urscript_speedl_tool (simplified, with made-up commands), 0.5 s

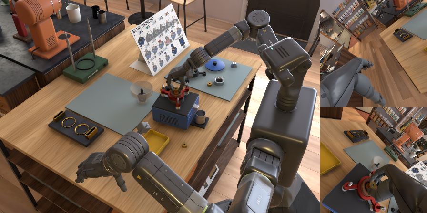R 55 961 1165, 1 100 1, -94 1 33, 16, tips 16 31 124, 23 61 125, 6 62 125, -10 41 57, -21 40 51. L -169 733 497, 0 100 0, 90 0 -44, 96, tips 15 12 123, 21 -106 124, 4 -106 125, -13 -107 122, -28 -104 102. Base. Camera 1142, -2 68 73, 100 2 0

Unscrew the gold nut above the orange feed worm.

right: speedl(in_tool([0.001, 0.000, -0.001, 0.00, 0.00, -1.31]), a=5)
right: rq_move(252)
right: set_thumb([0.000, 0.000, 0.000])
right: set_index([0.000, 0.000, 0.000])
right: set_middle([0.000, 0.000, 0.000])
right: set_ring([0.001, 0.001, -0.002])
right: set_little([-0.001, 0.002, -0.002])
left: speedl(in_tool([0.000, 0.001, 0.000, 0.00, 0.00, 0.00]), a=5)
left: rq_move(0)
left: set_thumb([0.000, 0.000, 0.000])
left: set_index([0.000, 0.000, 0.000])
left: set_middle([0.000, 0.000, 0.000])
left: set_ring([0.000, 0.000, 0.000])
left: set_little([0.000, 0.000, 0.000])
set_base([0.000, 0.000, 0.000])
